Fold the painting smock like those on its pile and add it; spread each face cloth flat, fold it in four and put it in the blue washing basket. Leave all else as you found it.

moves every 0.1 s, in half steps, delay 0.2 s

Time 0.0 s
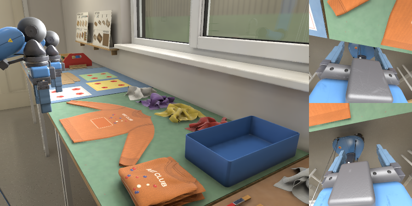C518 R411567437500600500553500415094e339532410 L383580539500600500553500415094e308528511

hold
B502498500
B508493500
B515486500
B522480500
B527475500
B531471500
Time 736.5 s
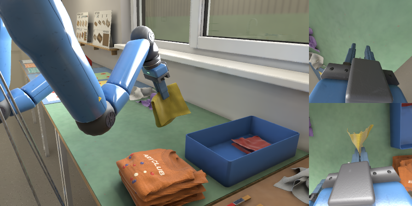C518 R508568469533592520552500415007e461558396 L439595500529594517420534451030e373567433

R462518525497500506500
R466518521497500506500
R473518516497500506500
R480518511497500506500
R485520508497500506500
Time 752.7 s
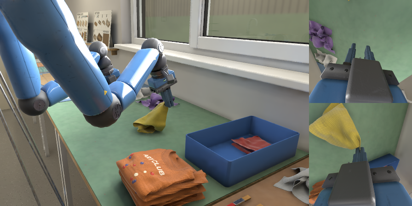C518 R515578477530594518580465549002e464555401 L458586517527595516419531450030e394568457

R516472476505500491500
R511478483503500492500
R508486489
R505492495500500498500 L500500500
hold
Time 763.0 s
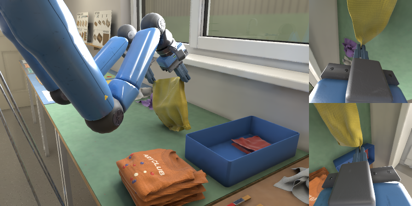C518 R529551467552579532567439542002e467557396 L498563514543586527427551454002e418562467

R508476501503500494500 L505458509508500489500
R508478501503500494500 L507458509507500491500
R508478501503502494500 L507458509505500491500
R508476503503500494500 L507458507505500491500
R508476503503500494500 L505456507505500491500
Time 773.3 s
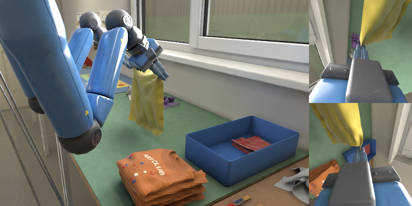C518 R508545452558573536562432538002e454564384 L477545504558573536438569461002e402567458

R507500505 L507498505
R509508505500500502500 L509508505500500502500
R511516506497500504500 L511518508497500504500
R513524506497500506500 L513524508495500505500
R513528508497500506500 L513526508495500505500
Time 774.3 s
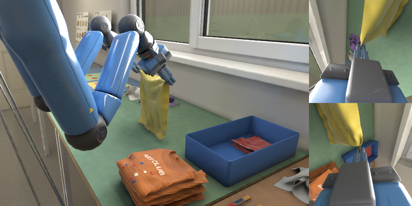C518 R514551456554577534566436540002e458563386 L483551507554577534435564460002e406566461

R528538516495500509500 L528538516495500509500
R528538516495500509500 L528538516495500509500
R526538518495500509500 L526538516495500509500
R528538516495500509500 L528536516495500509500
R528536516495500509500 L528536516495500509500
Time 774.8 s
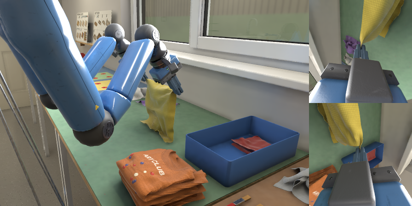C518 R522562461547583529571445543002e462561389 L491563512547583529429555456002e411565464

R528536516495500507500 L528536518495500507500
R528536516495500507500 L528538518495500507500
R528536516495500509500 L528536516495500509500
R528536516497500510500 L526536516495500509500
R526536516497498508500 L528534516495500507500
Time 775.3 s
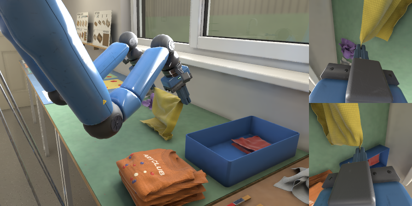C518 R530573466540589524576454546002e467558393 L499573517540588524425547453002e417562467

R526534516495498507500 L526534516495500507500
R524534516495500509500 L524534516495500507500
R524534516495502509500 L524534516497500508500
R524534516495500507500 L524536514497500510500
R524534514495500507500 L524534514495500507500
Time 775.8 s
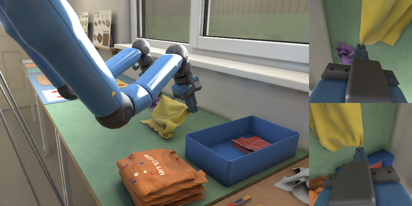C518 R538583471532593520579463549002e473554398 L506583522532593520421538451002e424558472

R524532514497500508500 L524530514495500507500
R522528514497500508500 L522528514495500507500
R521526511497500506500 L520528513497500506500
R520526513497500506500 L520526513497500506500
R520526513497500506500 L522524514497500506500
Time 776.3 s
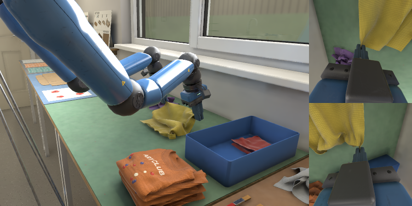C518 R544593475525596516582471550002e480547404 L513593526525596515419529450002e431552476

R522524514497500504500 L522524514497500504500
R520522513497500504500 L521522511497500504500
R517516511497500504500 L515516508
R511510506 L509510505500500502500
L504504503
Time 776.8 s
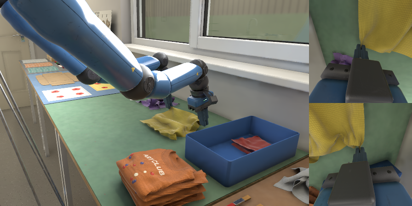C518 R550600479520597513583476551002e487538410 L519600530520597512417524449002e439546481

hold
hold
hold
R500492500 L500492500500500498500
R500482500500500498500 L500482502501500496500
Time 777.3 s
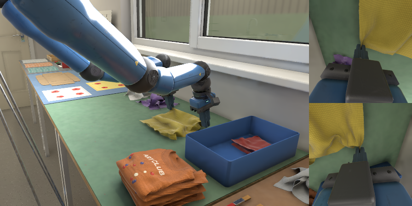C518 R552602479519597512583477551002e489535411 L520602530519597512417523449002e440544482

R500470500503500494500 L500470502503500494500
R500460500505500491500 L502460500505500493500
R502452502506498489500 L502452500505500491500
R502450502505498491500 L502450500506500489500
R504454503505500491500 L504454503506500489500
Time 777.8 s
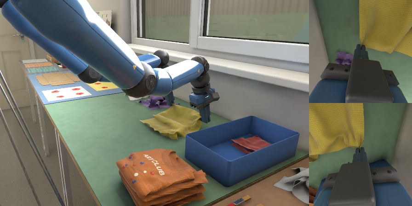C518 R552595480524596515582472550002e487538410 L521595531524596515418528449002e439546481

R504460503505500491500 L504460503505500491500
R504466503505500491500 L504466503505500491500
R506468503505500491500 L504468503505500491500
R506472503505500491500 L506470503505500493500
R506474503505500493500 L507474505505500493500
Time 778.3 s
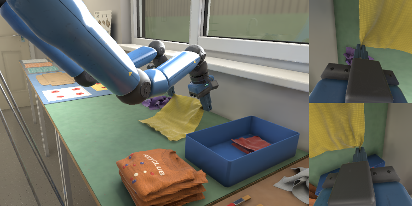C518 R553583480532593520579462549002e484542407 L521584531533592520422538451002e436548479

R507480505505500493500 L507480505505500493500
R509486505505500493500 L507488505505500493500
R509498505503500492500 L509498505503500492500
R511508508503500494500 L513508508503500492500
R515518510503500494500 L515518510505500495500
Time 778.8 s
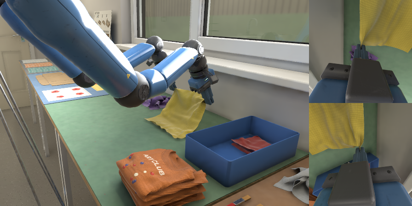C518 R555577481539589524575454547002e483543407 L523578533539589524425546453002e435549479

R519524511505500495500 L519526511505500495500
R521530511505500495500 L521530511503500494500
R521532511503500494500 L521532511503500494500
R519532511503500494500 L519530511
R517530511 L517530511503500496500
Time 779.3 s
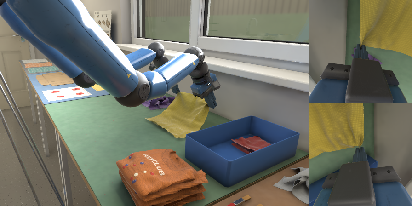C518 R559582484543586527573449545002e484543407 L527582535544586527427551455002e435549479

R515530510503500496500 L515530510503500494500
R515530508503500494500 L515530508
R513530508 L513528508503500496500
R513528508503500496500 L513528508
R513526506 L511526508503500496500
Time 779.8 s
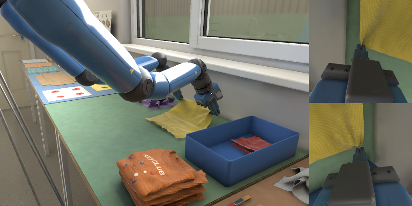C518 R564592487547583529571445544002e485540409 L533592538547584529429555456002e437547480

R511522506 L509522505
R507520505 L508520503
R505516505 L508516503
R506514503 L506512503
R504508503 L504508503
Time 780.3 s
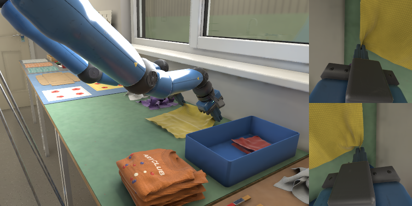C518 R567599489548582530570443544002e489535412 L536599540549582530430557457002e439545481

L502504502
hold
R500498500
hold
hold
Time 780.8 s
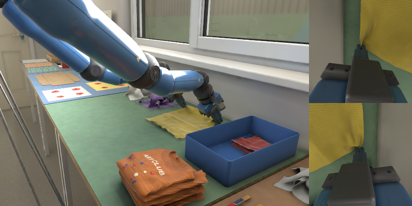C518 R568601490548582530570443544002e490532413 L537601541549582530430557457002e440544482

R497494495 L494494497
R493488493 L491488495
R488480488502500498500 L485480492
R482474485 L481472491
R480472485 L477472488
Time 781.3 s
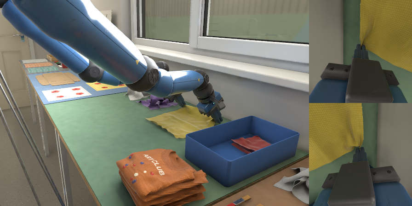C518 R568600489548582530570443544002e489535412 L536600540549582530430557457002e439545481

R480472487 L477472488
R480474487 L477474488
R480476487 L479476489
R482476487 L482476487
R480476487 L480476487
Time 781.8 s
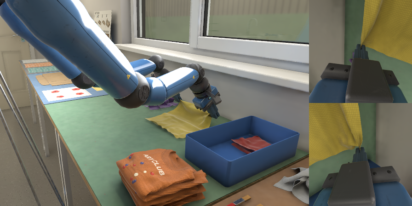C518 R562593485549582531570442543002e483544405 L530593537549582530430557457002e433551478

R478476486 L480474487
R478476486 L478478486
R478482486 L478482486
R480486487 L478484486
R480488487 L480488487
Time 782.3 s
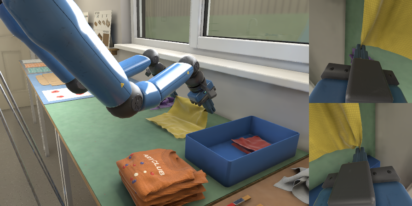C518 R557586481549582531570442543002e478549402 L524586534549582530430557457002e429554475

R480490487 L480492487
R480494487 L480494487
R480494487 L480492487
R478496486 L480496487
R478496486 L478498486
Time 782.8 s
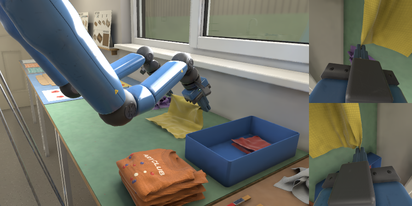C518 R551583478549582531570442543002e474553398 L518583530549582530430557457002e424558472

R478500486 L478500486
R478504486 L478504486
R477508488500500498500 L478508486
R478512486 L478512486502502498500
R478514486502500498500 L478514486
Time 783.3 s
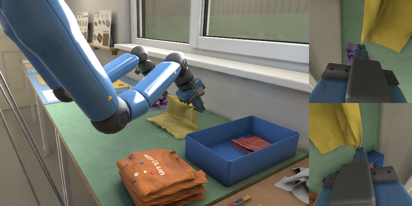C518 R545583474549582531570442543002e470557394 L512583526549582530430557457002e419561469

R478514486 L478514486500500498500
R480516487500500498500 L480516487500500498500
R480518487501500496500 L480518487503500496500
R480522487503500496500 L479520489
R481522489 L481522489503500496500
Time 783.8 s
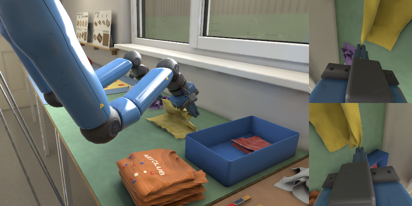C518 R539587470550581531569441543002e465561389 L506587523550581530431559458002e412564465

R483522489502500498500 L483522489
R483522489501500496500 L483522489
R483522489501500496500 L481522489500500498500
R481524489 L483522489503500496500
R481524489502500498500 L483524489
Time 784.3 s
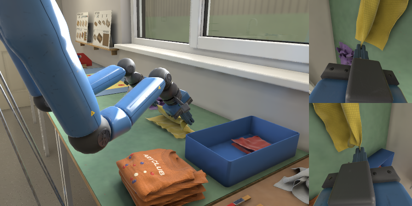C518 R534593467552579532567438542002e460564383 L501593520552579532432561459002e405567460

R485522490 L483524489
R489516492 L487518492500500498500
R493512495 L493512495
L496506497
R498502500
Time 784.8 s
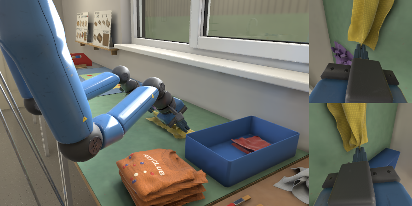C518 R529599464553578533566437541002e456566378 L497600517554578533433563460002e398568456

hold
L500498500
R500498500
R504492503 L504492503
R509484507 L509484505500498502500
R516474513498500502500 L517474511
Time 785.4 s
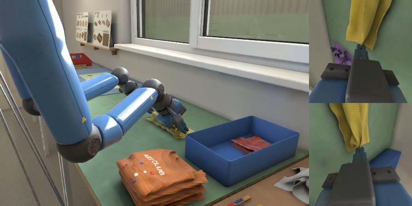C518 R529600464553578533566437541002e456566378 L496600517554578533434563460002e398568456

R522466515 L524466514497500504500
R524464516497502504500 L526464516497500504500
R526464516 L526464516
R528464518499500504500 L528462516500500502500
R528464518 L530462519497500504500
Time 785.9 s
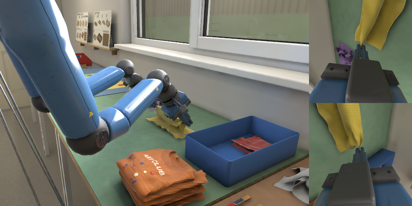C518 R533593468552579532567439542002e460564383 L501593520552580532432561458002e405566460

R531464519498500502500 L533464519497500504500
R535466522497500504500 L535466522497500504500
R535472522 L535474522
R535482522 L535482522
R535494522500500500500 L535492522
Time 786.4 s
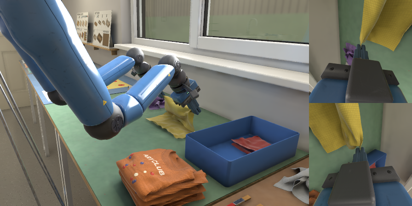C518 R541584472550581531569441542002e468558393 L509584524550581531431558457002e417562468

R535502522 L533500521
R533508521 L533510521
R533512521 L535514522
R533516519 L533516519
R531518519 L530516519
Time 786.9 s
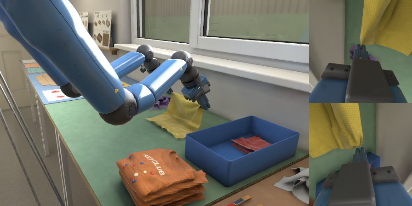C518 R552582479549582530570442543002e475552400 L520582531549582530430557457002e426557473

R528520516 L528520516
R526524516 L526524516
R524528514 L524530514
R522532514 L522532515
R520532513500500500500 L520532513
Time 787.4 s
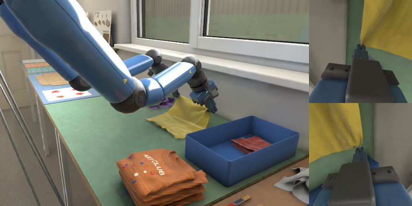C518 R560588484549582530570442543002e481546405 L528588536549582530430557457002e432552477

R519530511 L519530511
R517530511 L519530511
R517528511 L517528511
R513522508 L513522508
R509516505500500500510 L509516505500500502510
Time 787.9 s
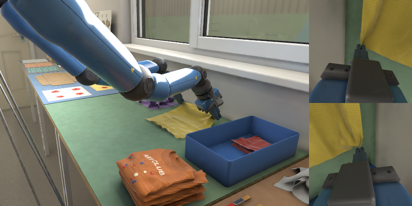C518 R566597488549582530570442543002e486539409 L534597540549582530431558457002e437547480

R504508503500500500507 L504508503500500502506
hold
hold
hold
R500500500
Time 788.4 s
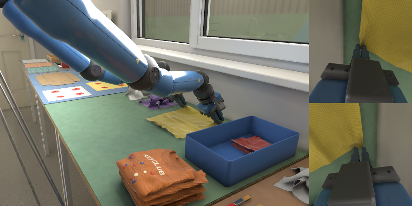C518 R569601490549582530570442543010e490533412 L537601541548582530430557457013e440543482

R500500500500500500507 L500500500500500500508
hold
L500498500
hold
hold
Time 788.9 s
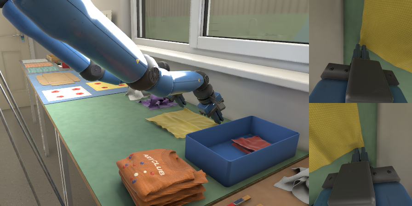C518 R568601489549582530570442543010e490533412 L537601541548582530430557457007e440543482

hold
R500500500500500500507 L500498498500500500507
R500498500
L498498500
R496492497 L496494499
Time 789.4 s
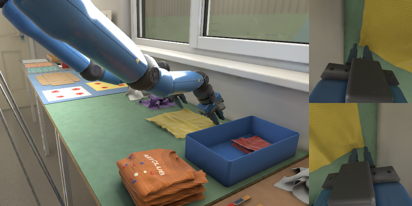C518 R568601489549582530570442543022e490533413 L537601541548582530430557457022e440543482

R495486495498500502500 L494488497500500502500
R491480495497500504500 L493480495497500504500
R489474494497500506500 L489474492497500504500
R487474492497500506500 L487472492497500506500
R489474492497500506500 L489474492497500506500
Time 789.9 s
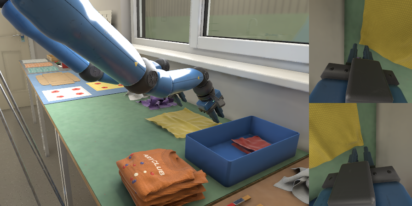C518 R567598489547583529571444544022e488535411 L535598540547583529429555456022e440544482

R491480495497500504500 L493478495497500504500
R494486497498500502500 L494486497
R496492497 L496492499
L498498500500500502500
hold
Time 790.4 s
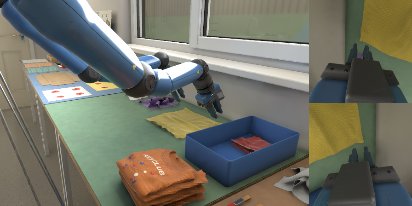C518 R565592487545585527573448545022e487538410 L533592539544585528427552455022e439545481

R500500500
R500500500500500502503 L500498498500500500503
R498498500 L498496498498500500500
R494496497497500504500 L494496497498500502500
R488494496497500506500 L491494495497500506500
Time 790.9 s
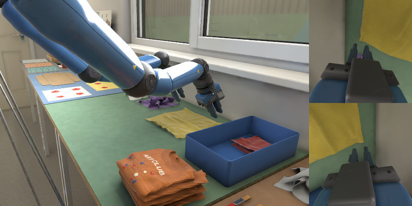C518 R565592487544586527573449545022e487537410 L533592539543586527427551455022e439545481

R486490496495500507500 L487492490495500509500
R483490493492500511500 L485490490492500511500
R481490493492500513504 L481488489492500513504
R479488493492500515500 L480488487492500513500
R475488492492500515500 L480488485492500515500
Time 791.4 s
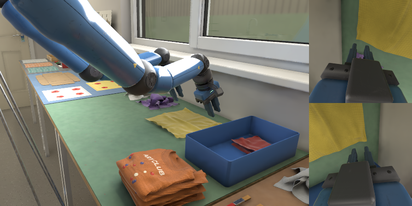C518 R561590486537590522577457547029e488536411 L530590537537590523423543453029e440544482

R475488492492500515500 L480488485490500515500
R477488492491500517503 L480488487490500515503
R479490491492500515500 L480490487492500515500
R481492491492500515500 L482492487492500515500
R483492493490500515500 L483494489490500515500
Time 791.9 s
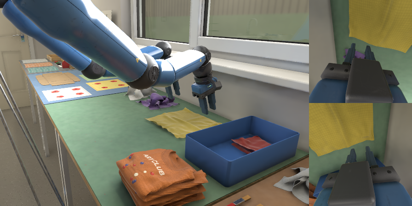C518 R555587484524596515582472550032e489533413 L524587533524596515419528449032e442542483

R483494493490500515500 L483494489490500515500
R481494493492500515500 L483494489490500515500
R481494493491498517500 L483494489490498515500
R483494493490498515500 L483494489492498515500
R485496494490500513500 L485496490492500515500
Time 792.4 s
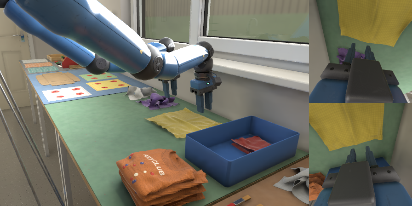C518 R550586482511599507584487552032e492527416 L520586530512599507416514448032e445538485

R488496496494500511500 L491496493494500511500
R494496497497500508500 L495496495497500508500
R496498497 L496498497
hold
hold
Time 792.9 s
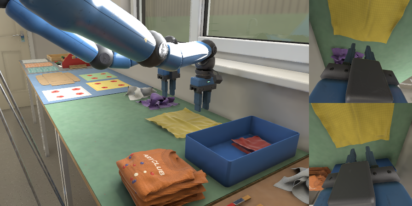C518 R547585481500600500585500553032e495519419 L517584528500600500415500447032e448533486

hold
hold
R500508500e500508500 L500508500e500508500
R500524500e500522500 L500524500e500524500
R500540500e500534502 L500538500e500538500
R500548500e502538502 L500548500e500542500
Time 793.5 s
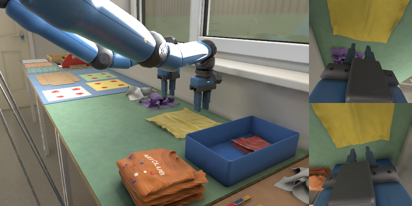C518 R546585481500600500585500553032e495520419 L517585528500600500415500447032e448534486

R500548500e502538502 L500550500e500542500
R500542500e500538500 L500542500e500540500
R500536500e500538500 L500534498e500538500
R498536500e500538500 L500534498e500538500
R498532500e500540500 L500532500e500538502
